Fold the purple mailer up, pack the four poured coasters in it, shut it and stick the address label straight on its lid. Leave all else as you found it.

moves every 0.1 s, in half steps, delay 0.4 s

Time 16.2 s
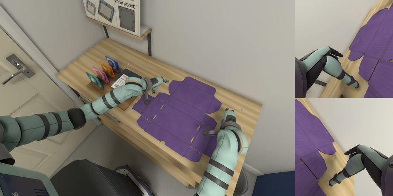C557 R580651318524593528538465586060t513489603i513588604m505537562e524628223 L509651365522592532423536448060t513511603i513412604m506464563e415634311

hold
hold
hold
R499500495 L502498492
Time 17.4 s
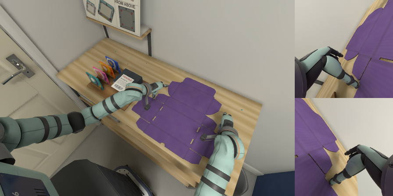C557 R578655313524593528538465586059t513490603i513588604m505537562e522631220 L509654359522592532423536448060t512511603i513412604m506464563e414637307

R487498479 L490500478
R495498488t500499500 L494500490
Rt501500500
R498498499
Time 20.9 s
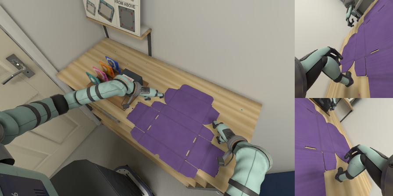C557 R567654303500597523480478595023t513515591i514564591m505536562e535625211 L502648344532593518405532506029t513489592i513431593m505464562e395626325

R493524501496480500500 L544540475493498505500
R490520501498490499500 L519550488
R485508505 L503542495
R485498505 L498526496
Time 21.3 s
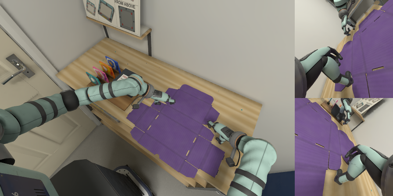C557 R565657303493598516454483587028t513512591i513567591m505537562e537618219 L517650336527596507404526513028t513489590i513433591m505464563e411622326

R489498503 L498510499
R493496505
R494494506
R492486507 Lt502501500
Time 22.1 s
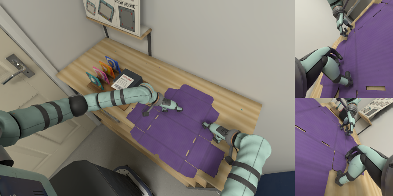C557 R562661304492599513445485582030t511509591i513567591m505537562e536615225 L524660332525597505404524512028t512488590i513432591m505464563e419624322

R477474517t504505497
R473478519t504505498
R473482519
R470492520t503503498
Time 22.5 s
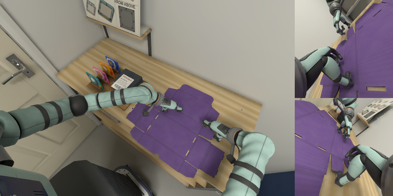C557 R561655305491599514445483582031t511508591i513567591m505537562e537615224 L524660332524597505404524512029t512489591i513432591m505464563e419623322

R468500523499506502500 Lt504501500
R465510526497512501500t502500499
R463520529500516500500t501497500 Lt504502501
R464528530500520500500t501494502 L500508500498498499500
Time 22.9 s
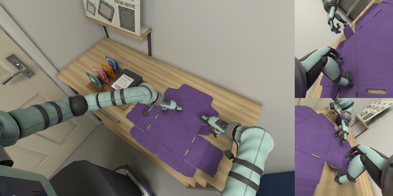C557 R557649308491599514445483582027t513513590i513567591m505537562e537615224 L524660332524597505404524512029t512489590i513432591m505464563e419623322

R469520531502524501500t500494501e471530502 Lt504503501
R472518525502528501500t499495501e470530499
R477522519504530500500e473528494
R483526513506526501500t499498500
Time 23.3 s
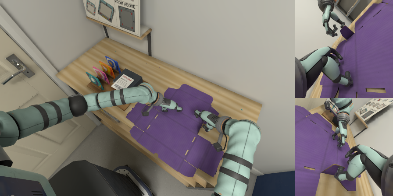C557 R550649313493599513451485586023t515516589i513567591m505537562e534617225 L523660332525597505404524512028t512488590i513432591m505464563e419623322

R489528507508518502500t499499500
R494522503508512502500t499499499
R499510502
Rt499500499
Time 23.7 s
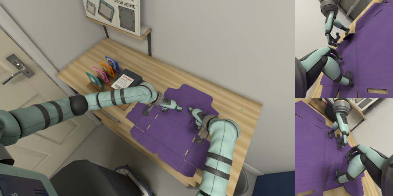C557 R544655319495599515469484594029t514510591i513567591m505537562e528624225 L524660332524597505403523511029t513489591i513432591m505464563e419623322

Lt503503500
hold
L497494501
Rt499500500 L491464504498500499500t504503500
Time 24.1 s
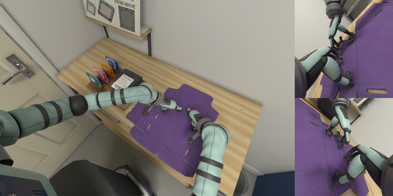C557 R543659320495598520479479596030t513510591i513567591m505537562e525627223 L524660332524597505403523511028t512489591i513432591m505464563e419623322

L476446514497504501500t501501500
L451462530497508505500t499499500
L432482542495512509500t498498499
L428492546494512510500
L434506543495510509500
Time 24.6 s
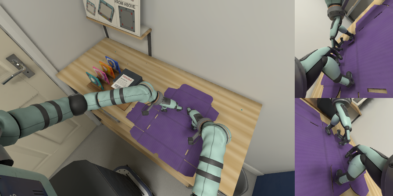C557 R543659320495598520479480596029t513511590i513567591m505537562e525627223 L523657332524597504403523511031t515491591i513432591m505464563e418622323

L452528532496508507500t499500500
L470540520
L489538507499502502500
Rt501500500 L501526498
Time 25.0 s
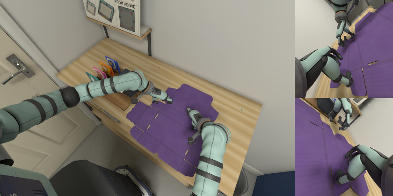C557 R543659320496598520479480596029t512511590i513567591m505537562e525627223 L510652340519598500403518518029t514489591i513432591m505464563e409618330

L508510493
L509500492
L508498493
L507496495
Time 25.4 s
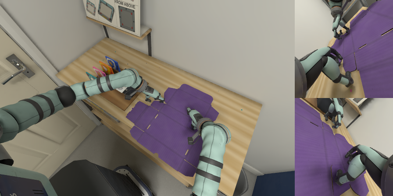C557 R543659320496598520479480596029t512511590i513567591m505537562e525627223 L502660345516599497404516522029t513489591i513432591m505464563e405620329

Rt500501500 L506492494
L506484494t501498499
L508476493499500497500t501497499
Rt501500500 L511470493498500496500t502497499
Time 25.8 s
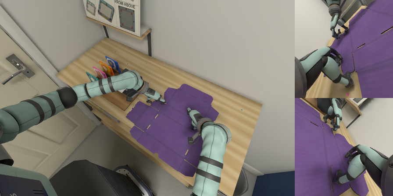C557 R543659320496598520479480596029t513511590i513567591m505537562e525627223 L504661344515599497404516522030t512490591i513432591m505464563e406620329

L513468489
Rt502500500 L517470487t502496498
Rt503500500 L521474484
L523478481
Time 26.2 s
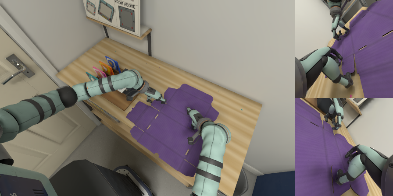C557 R543659320496598520479480596028t512512590i513567591m505537562e525627223 L504658344516599497404516522031t512491591i513432591m505464563e407619330

Rt504499500 L525482480t502497499
L528488479500498500500
L532496477500496500500
L534506476502490501500t502500500
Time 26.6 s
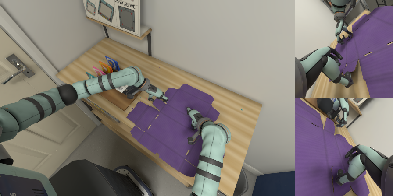C557 R543659320496598520479480596028t511512590i513567591m505537562e525627223 L507652342517599496404517522029t512489590i513432591m505464563e408617331

Rt505498500 L540518474500486500500
L541528477500480500500t502503501
L539536481500474500500t501506502
L535522483499472497500t500504501
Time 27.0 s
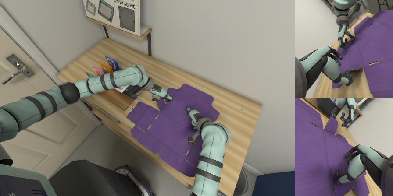C557 R543659320496598520479480596027t512512590i513567591m505537562e525627223 L513647338516599497403516520025t513485589i513432591m505464563e414614331

Rt501497501 L525522484500472496500t499503501
L519526488501476494500
Rt500497501 L511526493502482492500
L505522496500488491500t499501500
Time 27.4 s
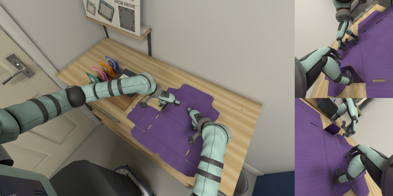C557 R544659320495598520479480596028t515512590i513567591m505537562e525627223 L522652334515599500401515503028t515488590i513432591m505464563e420618326

Lt499500500
L500502500
Rt501498500
Rt500498500
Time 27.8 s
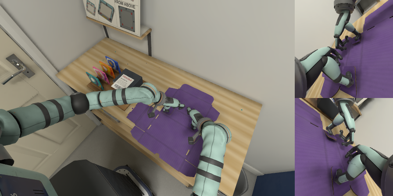C557 R543659320496598520479480596028t514511591i513567591m505537562e525627223 L525657332519598503403519488030t514490591i513432591m505464563e421622322

L498490503t500498500
L493464508t500496499i500504499m500500499
L485442505503504499500t501491498i501509498m500500497
Rt500497500 L471436498504514500500t501488498i502512497
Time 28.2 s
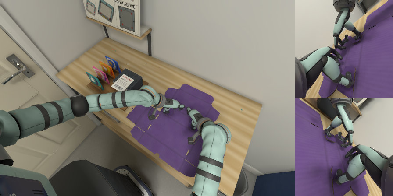C557 R543659320496598520479480596028t513511591i513567591m505537562e525627223 L526658332521598503403521486030t513490591i513432591m505464563e421623321

R503494495 L465446485510522503500t501501500i500499501m500500501e473486524
R509468492 L466468467516526504500t500504501
R513444485501494498500 L468484452519528504500i499493502
R509436475500484500500t500501500 L467488444520530505500
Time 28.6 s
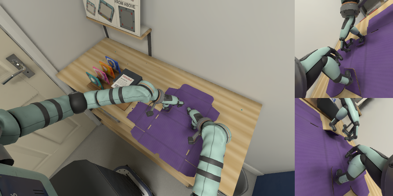C557 R543659320495598520479480596028t514511591i513567591m505537562e525627223 L523650333521598504403521489022t513485590i514438590m505463561e419621324

R495448476498474499500t500502500 L467490444519530506500
R476472486497468498500 L468490447519530506500t500501500
R463490493494466499500 L470492448520528505500
R458498497492464498500 L469494445523528504500
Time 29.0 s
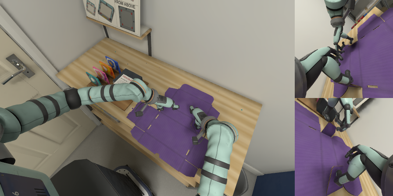C557 R545651318495598520476480595031t513509591i513567591m505537562e528626222 L516644325520597512402519511024t513486590i513435591m505464562e413620327

R455504498491464495500 L469494441524528502500
R456508496491466495500 L470496439525524500500
R459516495489466496500 L471502438527520497500
R460524498486468492500 L475506435529516494500
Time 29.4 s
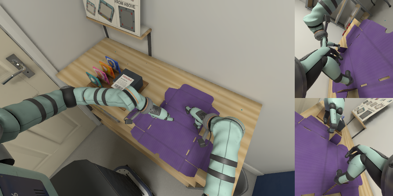C557 R540646315492599515453483587029t513511591i513567591m505537562e531622223 L509642314521595523407512534025t513487590i513435591m505464563e410619329

R463536497486472492500 L479510435531512490500
R471550498490480494500 L482512439531508486500
R483554497493488496500 L485514441530504483500
R492546498 L488516440530502483500
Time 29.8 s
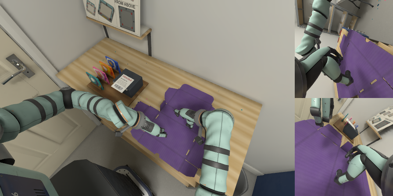C557 R529650315495600503429494570029t513511591i513567591m505537562e530618230 L503642299528587541415503553026t513487590i513435591m505464563e408622327

R498530499 L490520441530502480500
R499518497t499500500 L491526447530500480500
Rt499500500 L497540457527500481500
L505560471524500482500
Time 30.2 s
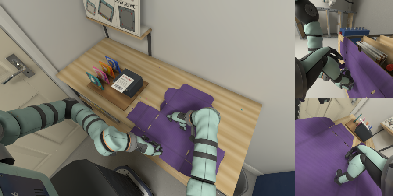C557 R526661314498600497422500562029t513511591i513567591m505537562e527618234 L500645288539573557417500556026t513487590i513435591m505464563e408629321

L511568488522500485500
L517564507516500488500
L523548525508502493500
L527520534504502498500e516484521
